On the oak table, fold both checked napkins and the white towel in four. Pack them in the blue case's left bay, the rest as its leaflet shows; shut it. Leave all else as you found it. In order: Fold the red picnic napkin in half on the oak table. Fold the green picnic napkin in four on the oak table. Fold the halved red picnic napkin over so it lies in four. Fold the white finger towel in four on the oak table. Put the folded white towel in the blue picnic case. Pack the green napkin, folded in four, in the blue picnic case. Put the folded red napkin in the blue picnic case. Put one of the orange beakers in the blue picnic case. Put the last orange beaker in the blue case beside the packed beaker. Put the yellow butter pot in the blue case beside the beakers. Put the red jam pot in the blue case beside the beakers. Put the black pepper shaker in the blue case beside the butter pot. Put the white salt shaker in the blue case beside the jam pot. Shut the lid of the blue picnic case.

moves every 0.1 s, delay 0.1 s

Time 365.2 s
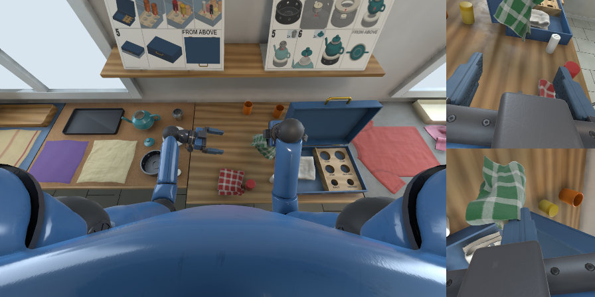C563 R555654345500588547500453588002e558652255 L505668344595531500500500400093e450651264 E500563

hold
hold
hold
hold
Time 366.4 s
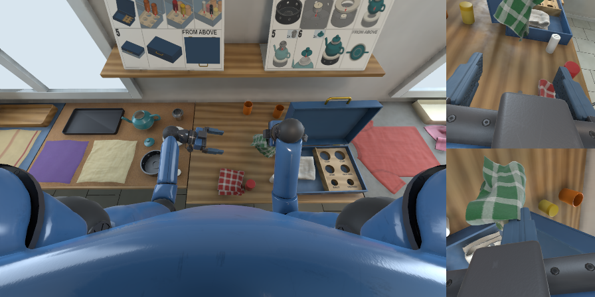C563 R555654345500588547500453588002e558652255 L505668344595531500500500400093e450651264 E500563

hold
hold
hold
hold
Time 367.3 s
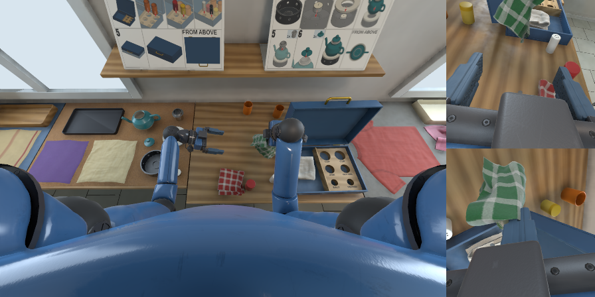C563 R555655345500589546507454589002e558652255 L505668344595531500500500400093e451651264 E500563

R500506500498512507500 L503502501
R500506499498512507500 L503502501500500500494
R500505500497512507500 L503502501
R500505500497512507500 L503502501
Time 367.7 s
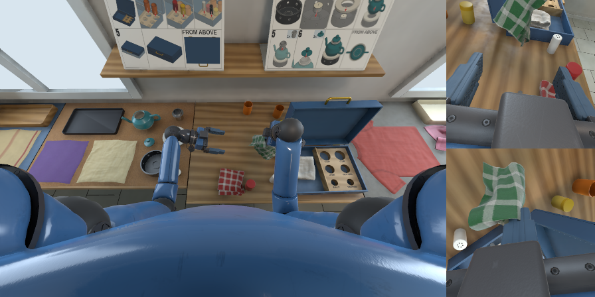C563 R555658345498590543527459587002e558652256 L506669345595531500500500400090e451651265 E500563

R500505500498512507500 L503502502
R500505500498512507500 L503502502500500500496
R500505500498512508500 L503502501
R500504499498512508500 L503502501
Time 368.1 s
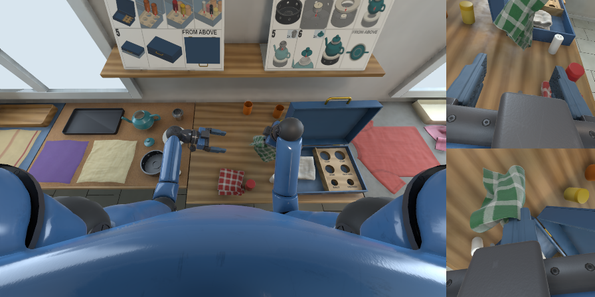C563 R555660345496591540547466582002e559652256 L508670345595531500500500400083e451650266 E500563

R500504499498512507500 L503502501
R500504500497512507500 L503502501499500500497
R500504500497512507500 L503502501
R500503500498512507500 L503502502
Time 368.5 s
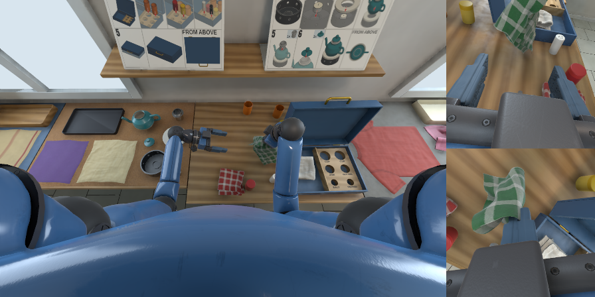C563 R555662345493592538565476572002e559652256 L509671346595531500500499400080e451650267 E500563

R500503500498512507500 L503502502
R500503500497512507500 L503501501501500500497
R500502500497512507500 L503501501
R500502500497512507500 L503502502
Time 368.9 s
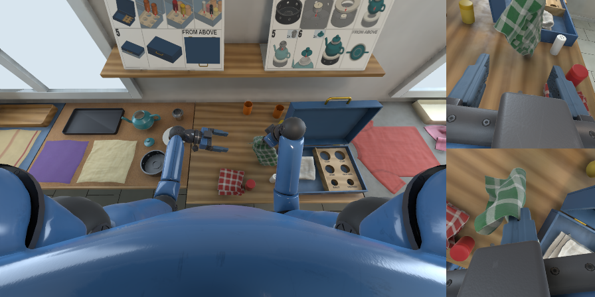C563 R555663345489593536581487558002e559652257 L511672347595531500500500400077e452650267 E500563

R500503499497512507500 L503502502
R500503500497512506500 L503502501
R500502500497512506500 L503502501
R500502500498513507500 L503502501500500500496
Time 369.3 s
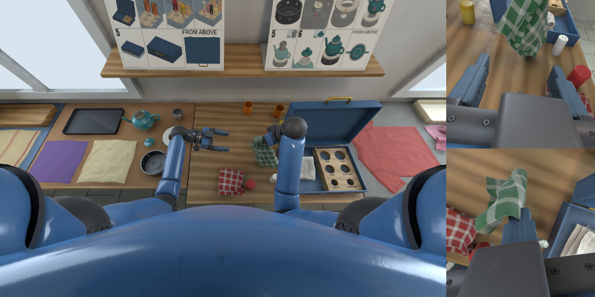C563 R555665345487593534589497544002e559652257 L512673347595531500500500400077e452650268 E500563

R500502499498513507500 L503502501
R500502499497512507500 L503502501500500500495
R500502500497512507500 L503502501
R500501500497512507500 L503502501
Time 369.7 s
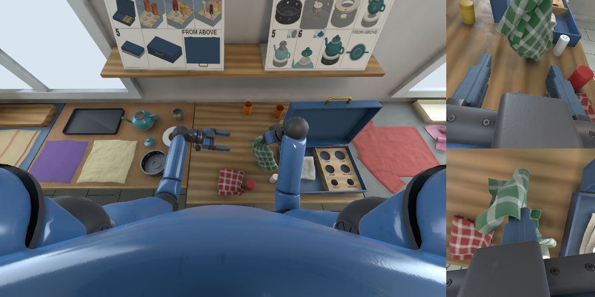C563 R555665345483593533596508526002e559652257 L513674348595531500500500400072e452650269 E500563

R500501500497512506500 L503502502
R500501500497512506500 L503502502
R500500500498510505500 L502501501500500500497
R500500500499507504500 L501501501
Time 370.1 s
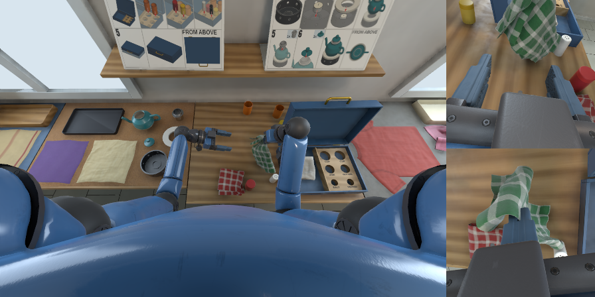C563 R555666345480593532598518508002e560652257 L515675349595531500500500400069e453649270 E500563

L501500500
hold
hold
hold
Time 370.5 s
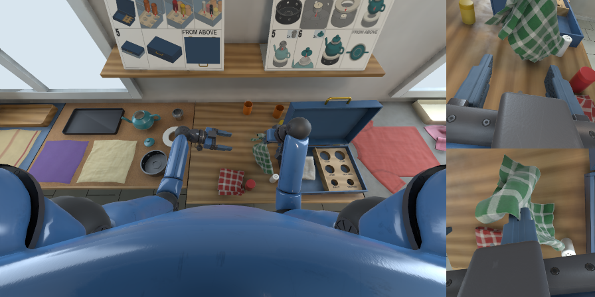C563 R555666345479592532598520504002e560652257 L515675349595531500500500400069e453649270 E500563

hold
hold
hold
hold
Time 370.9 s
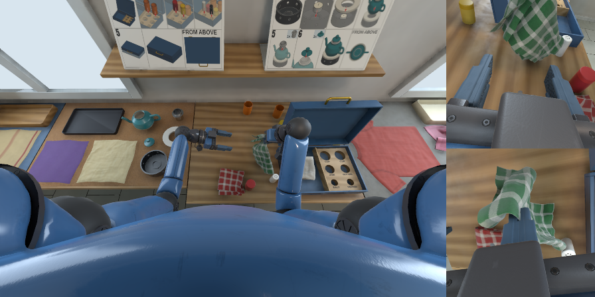C563 R555666345479592532598520504002e560652257 L515675349595531500500500400069e453649270 E500563

hold
L505499501502500499500
L511499502505501498494
L517498503509502497500
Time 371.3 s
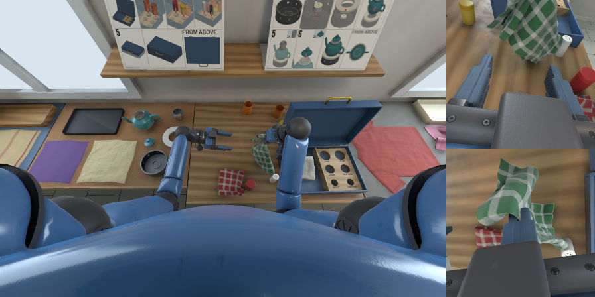C563 R555666345479592532598520504002e560652257 L516675349595530500499502400069e453649270 E500563

L521498504511503497489
L523497504512503497500
L523497504512503496495
L523497504512503496500
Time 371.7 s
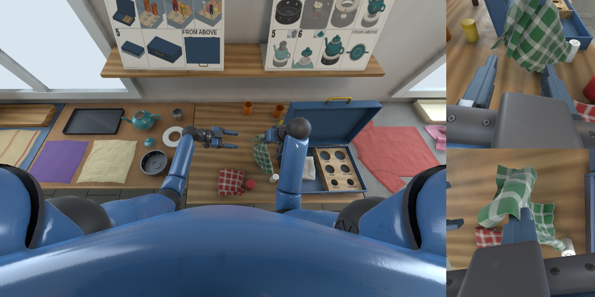C563 R555666345479592532598520504002e560652257 L526674351597525500496519402053e456648273 E500563

L523497504512502496495
L523498504512502497500
L522497504512503497500
L518498503510502497500
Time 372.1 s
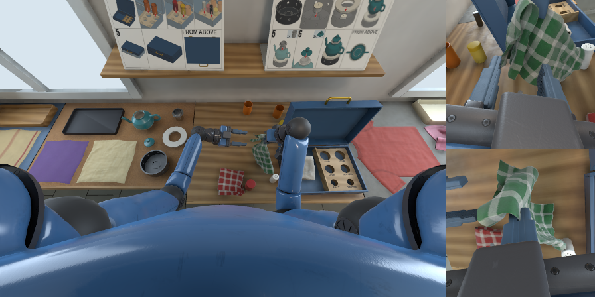C563 R555666345479592532598520504002e560652257 L537673353598519500493539408048e459647277 E500563

L512498503507501498500
L506499501503501499500
L502499500501500499497
L500500499500500500500
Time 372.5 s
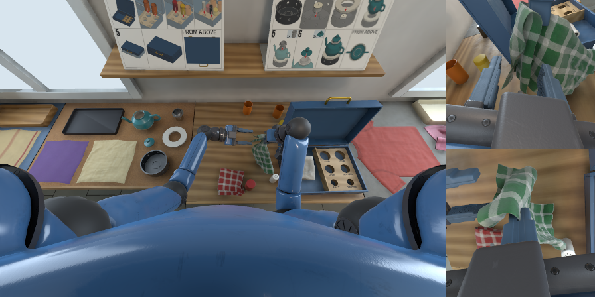C563 R555666345479592532598520504002e560652257 L540672354599517500492545411048e460646279 E500563

hold
hold
hold
hold
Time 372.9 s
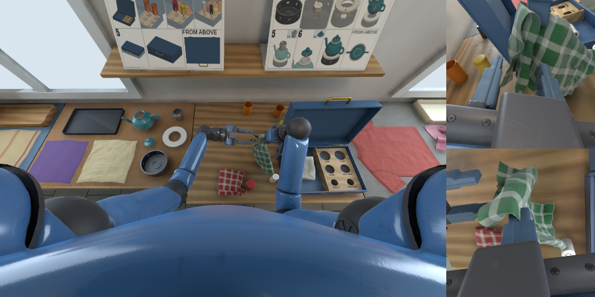C563 R555666345479592532598520504002e560652257 L540672354599517500492545411045e460646279 E500563

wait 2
L503500500
L506500500
L510501500
L512502500500500500497
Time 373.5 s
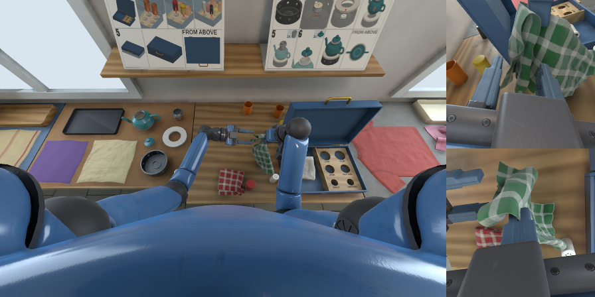C563 R555666345479592532598520504002e560652257 L542673354599517500492545411045e461646279 E500563

L513502500
L513502500
L514502500
L513502499501500500493
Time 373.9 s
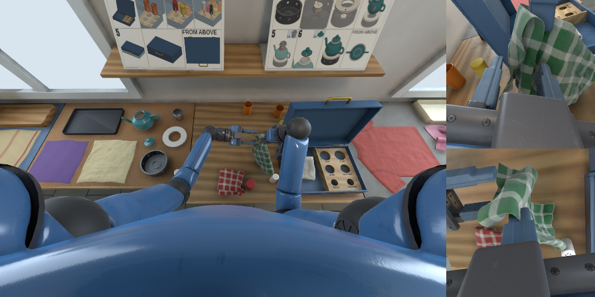C563 R555666345479592532598520504002e560652257 L549674354599517500492545411042e464645281 E500563

L510501500
L507501500
L504501500
hold
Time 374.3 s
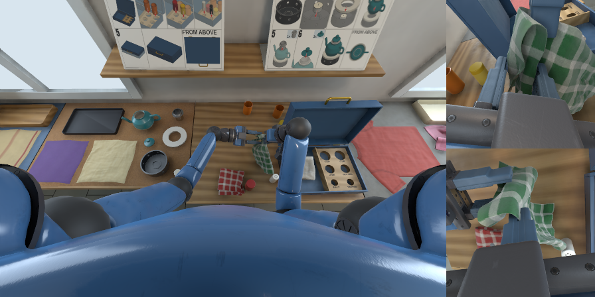C563 R555666345479592532598520504002e560652257 L552674354599517500492546411036e465644282 E500563

hold
hold
hold
L500499500500500500488
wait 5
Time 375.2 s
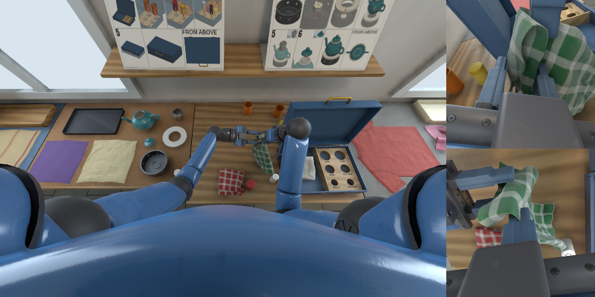C563 R555666345479592532598520504002e560652257 L552674354599517500492546411036e465644282 E500563

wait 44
L500500499500500500490
L500500499500500500490
L500500500500500500490
hold
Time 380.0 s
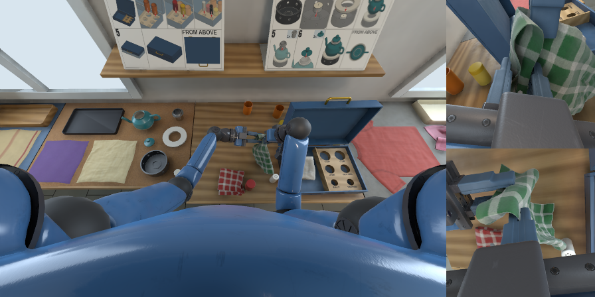C563 R555666345479592532598520504002e560652257 L552674354599517500492546411024e465644282 E500563

hold
L499499500500500500497
hold
L500500499
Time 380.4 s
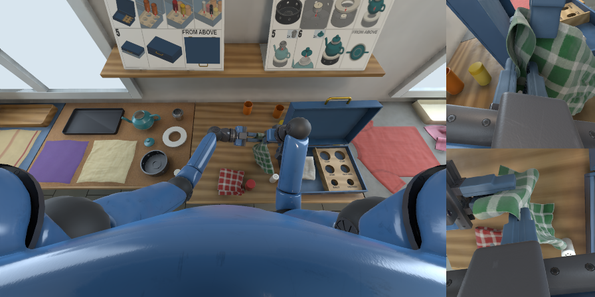C563 R555666345479592532598520504002e560652257 L552674354599517500492546411015e465644282 E500563

hold
hold
L500500500500500500494
L500500500500500500494
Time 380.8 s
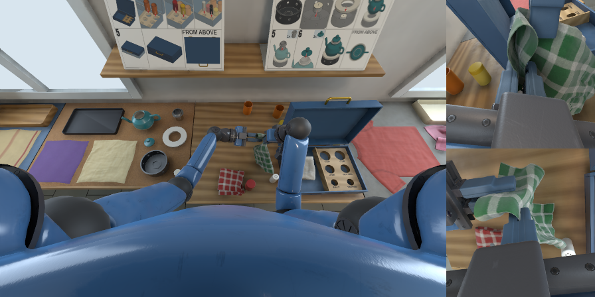C563 R555666345479592532598520504002e560652257 L552674354599517500492546411006e465644282 E500563

hold
hold
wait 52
R500500500500500500512
R500499500500500500522
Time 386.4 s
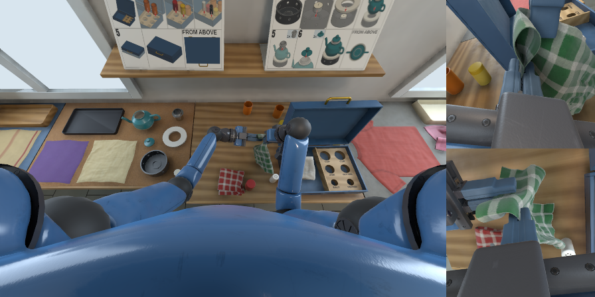C563 R555666345479592532598520504002e560652257 L552674354599517500492546411006e465644282 E500563

R501494498501501501500
R502489497503501502521 L499499500
R505482494505501502500 L498498500
R508478492505500502504 L497498499499500501500
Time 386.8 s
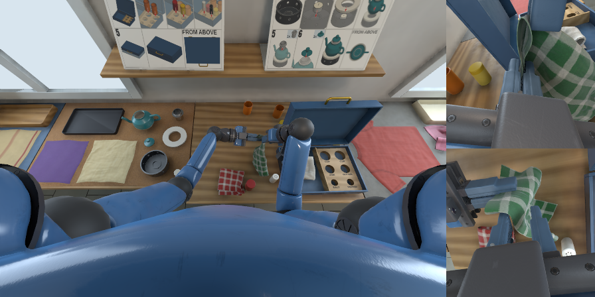C563 R556662344478590536597522504027e560652256 L552674354599517500492546411006e465644282 E500563

R509483492505498501500 L496498499497499502500
R509492493505495500504 L495498499495497504500
R509498493505492500500 L494496499493495506500
R509501493505491499505 L492495498492494508500
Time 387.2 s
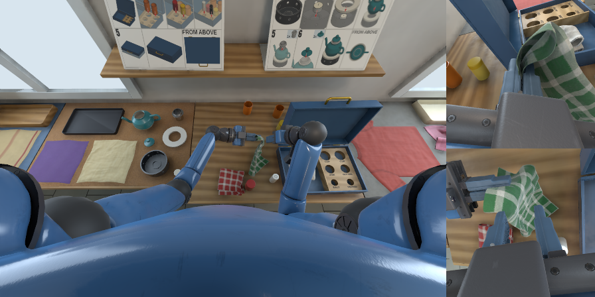C563 R560657340474587542597523513035e560652253 L550673353597523503493539408006e463646279 E500563

R509502494505490499500 L490494497491494508500
R510502494504490498504 L489493497491493508500
R511503494504490498500 L489492496491493508500
R511504494505490499504 L489492496491494508500
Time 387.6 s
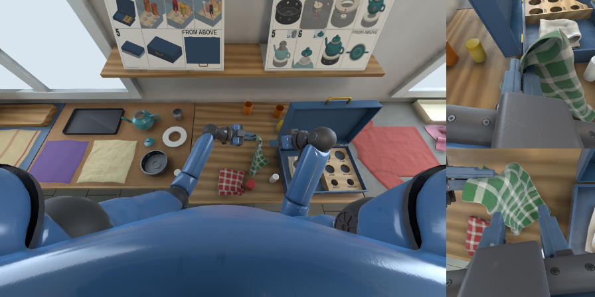C563 R564658338470585543594519529044e560652250 L545670352593536508499525403006e461648273 E500563

R511504494505490499500 L489492496491494508500
R511504494505490498505 L488492496492494508500
R511504493505490498500 L489491496494494509500
R512504493505490497506 L489491497498495510500
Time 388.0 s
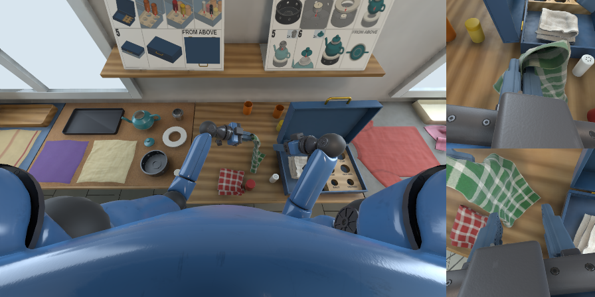C563 R570660335464582545588513546058e559652247 L539666350586550513507514401006e460649270 E500563

R512505493505489497500 L490491496502495511500
R513506493505489497505 L490491496505495511500
R514506493505490496500 L490491497506496511500
R513507494505490496506 L489490497507496511500
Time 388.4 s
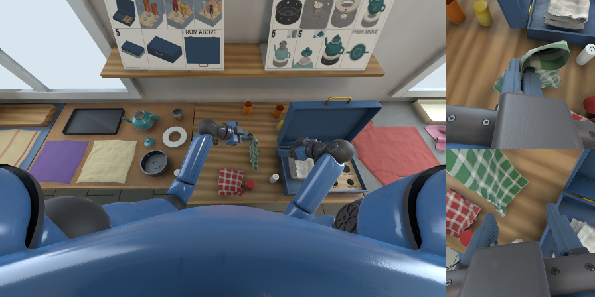C563 R575662332461580545581506559064e558652247 L535662349576561521510521403006e459650267 E500563

R513508494505490496500 L489490497507496511500
R513508493506490496506 L489490497506496511500
R513508493506490496500 L489489497506495511500
R512508494505489496505 L490490497506495512500
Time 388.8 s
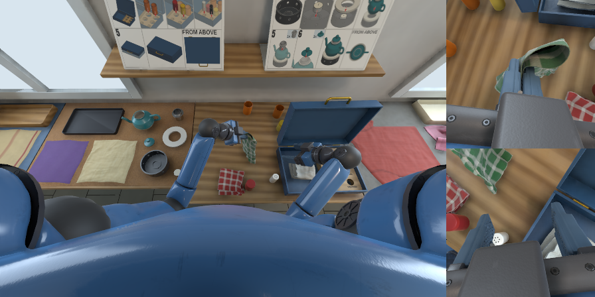C563 R581666329458579546570496571076e558652246 L530658347563570533512533406006e460650264 E500563

R512508494505489496500 L491491497506496512500
R511508494505490496503 L491491497506496511500
R510508494505490496500 L492491497506495511500
R510508495504490496503 L492491496506495512500
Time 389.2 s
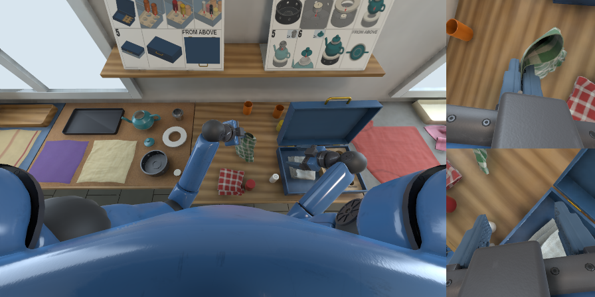C563 R585670327456578545557486581084e559652247 L526654346548577543512543411006e461650263 E500563

R510508495504490496500 L492490496506496512500
R509508494504490496503 L492491496505496512500
R508508495504490496500 L493491497505496512500
R508508495504490496503 L493491497506496512500
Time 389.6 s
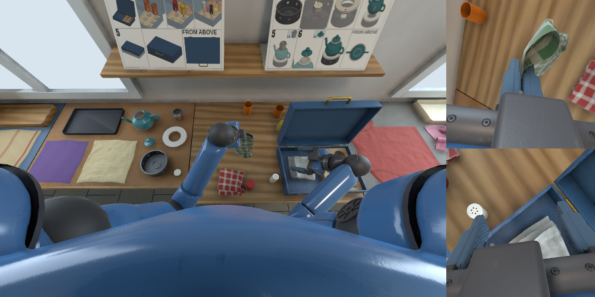C563 R590674324453577542541477588093e560652249 L522649344528580554508554416006e464650264 E500563

R508508495504490496500 L493492496506496512500
R507508495504490496500 L494492496505495512500
R506507496503492497500 L495493497504496510500
R504505498502495498500 L497495498503498507500
